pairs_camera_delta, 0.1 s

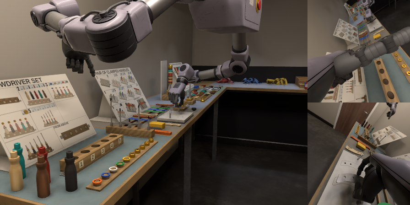R 136 27 1482, 0 98 17, -60 14 -79, 10, tips 15 28 109, 22 60 110, 5 45 63, -12 42 56, -28 40 52. L -246 -80 903, -1 100 1, -4 1 -100, 75, tips 122 -2 33, 30 -143 97, 5 -41 64, -11 -38 59, -27 -36 55. Base. Camera 1196, 0 -98 -18

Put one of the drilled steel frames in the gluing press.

R: position x=-1 y=+22 z=+4 rotation rx=+0.1 ry=+0.0 rz=-0.4 grip=-10 thumb thumb_x=+3 thumb_y=+17 thumb_z=-7 index index_x=-1 index_y=-15 index_z=-9 middle middle_x=+0 middle_y=+0 middle_z=+1 ring ring_x=+0 ring_y=+0 ring_z=+0 little little_x=+0 little_y=+0 little_z=+0 | L: position x=+0 y=+0 z=+0 grip=-1 thumb thumb_x=+0 thumb_y=+1 thumb_z=-1 index index_x=+0 index_y=+0 index_z=+0 middle middle_x=+0 middle_y=+0 middle_z=+0 ring ring_x=+0 ring_y=+1 ring_z=+0 little little_x=+0 little_y=+1 little_z=+1 | base forward=+0 left=+0 turn_left=+0.0
